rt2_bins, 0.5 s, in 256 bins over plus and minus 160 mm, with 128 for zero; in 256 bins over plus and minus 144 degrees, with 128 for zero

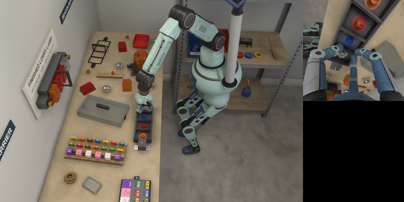R 432 305 93, 8 -2 -100, 98 -17 8, 24, tips 0 -38 147, 10 6 146, -9 6 146. Base. Camera 506 1306 1323, -8 -65 -76, -99 12 0

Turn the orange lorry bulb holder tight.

0 128 128 128 128 128 128 216 128 177 121 132 134 135 120 131 135 128 128 128
